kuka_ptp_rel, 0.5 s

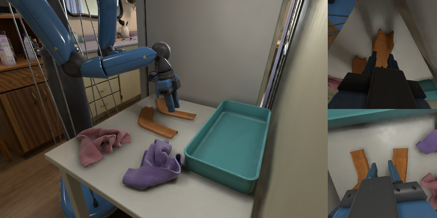R joints -37 17 87 -9 -91 32, 507 64 888, 27 2 -96, 7 -100 0, 34. L joints 14 -19 119 11 -95 116, 339 238 842, 13 -16 -98, 78 63 0, 34. Torso joints 732. Base. Camera 824 -530 1218, -47 76 -45, 85 53 0

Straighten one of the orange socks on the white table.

R: PTP_REL {A1 -7.44, A2 10.18, A3 -23.38, A4 -3.38, A5 13.24, A6 9.43}
L: PTP_REL {A1 0.09, A2 -0.08, A3 0.01, A4 -0.01, A5 0.07, A6 -0.11}
